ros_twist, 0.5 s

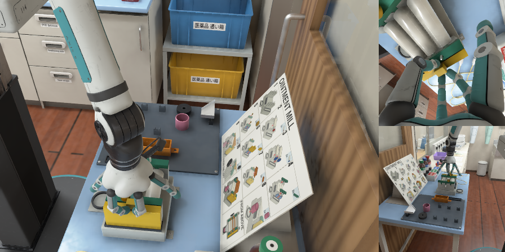R 473 -367 121, 1 4 -100, 0 -100 -4, 21, tips 0 -20 146, 97 -31 141, 11 14 146, -11 15 146, -96 -31 142. Base. Camera 617 -831 776, -4 75 -66, 100 8 4

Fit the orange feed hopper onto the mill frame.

twist: {linear: {x: 0.000, y: -0.001, z: 0.020}, angular: {x: 0.00, y: 0.00, z: 0.00}}
gripper: {position: 0.026}
thumb: {thumb_x: 0.000, thumb_y: 0.002, thumb_z: 0.000}
index: {index_x: 0.017, index_y: -0.006, index_z: -0.013}
middle: {middle_x: -0.002, middle_y: 0.000, middle_z: 0.002}
ring: {ring_x: 0.000, ring_y: 0.000, ring_z: 0.000}
little: {little_x: -0.019, little_y: -0.008, little_z: -0.013}
cmd_vel: {linear: {x: 0.000, y: 0.000}, angular: {z: 0.000}}
